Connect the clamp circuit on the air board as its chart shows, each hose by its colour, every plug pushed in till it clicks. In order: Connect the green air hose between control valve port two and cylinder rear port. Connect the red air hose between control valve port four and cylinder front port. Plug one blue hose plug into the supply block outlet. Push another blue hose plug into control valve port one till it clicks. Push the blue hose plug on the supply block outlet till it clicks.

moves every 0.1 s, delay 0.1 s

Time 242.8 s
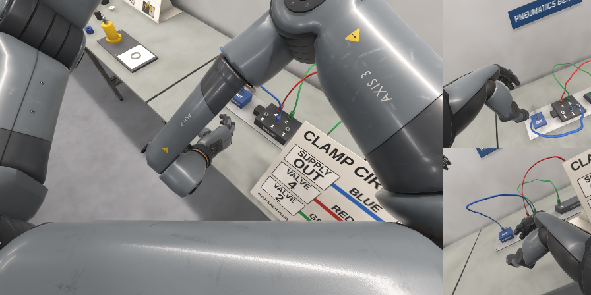C562 R493609327478549585597499525050t517514624i527580625m506580625r487540567e529526307 L511544387526594478431502428063t516493624i527414624m506413624r487460567e436535312 E500562

R495501495
hold
hold
hold
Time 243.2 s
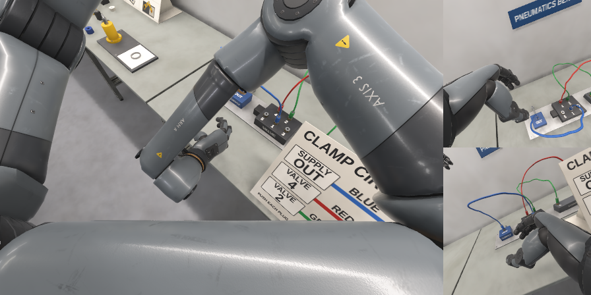C562 R492609326478549585597499526050t517513624i527580625m506580625r487540567e528527306 L511544387526594478431502428063t516493624i527414624m506413624r487460567e436535312 E500562

R500500499
R500500500
hold
R501500500
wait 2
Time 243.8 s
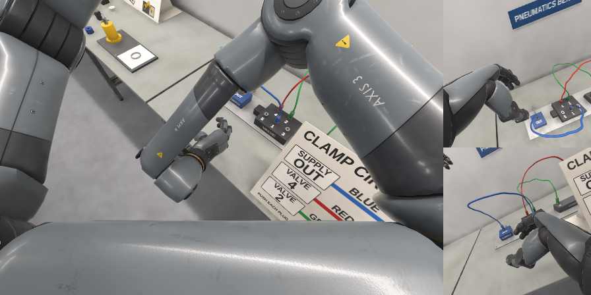C562 R492609326478549584597499526050t517513624i527580625m506580625r487540567e528526306 L511544387526594478431502428063t516493624i527414624m506413624r487460567e436535312 E500562

hold
hold
hold
hold
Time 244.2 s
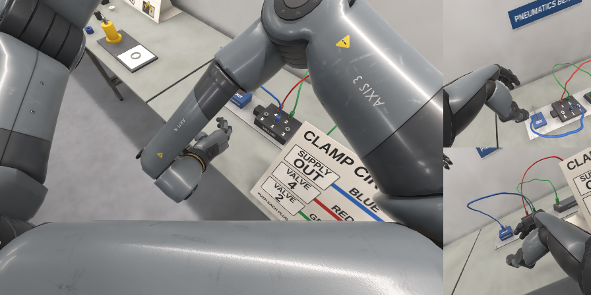C562 R492609326478549585597499526050t517513624i527580625m506580625r487540567e528527306 L511544387526594478431502428063t516493624i527414624m506413624r487460567e436535312 E500562

hold
hold
hold
hold
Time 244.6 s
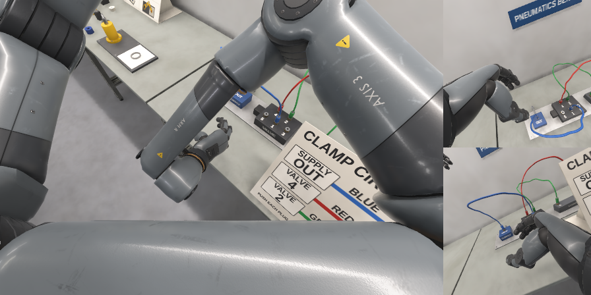C562 R492609326478549585597499526050t517513624i527580625m506580625r487540567e528526306 L511544387526594478431502428063t516493624i527414624m506413624r487460567e436535312 E500562

done
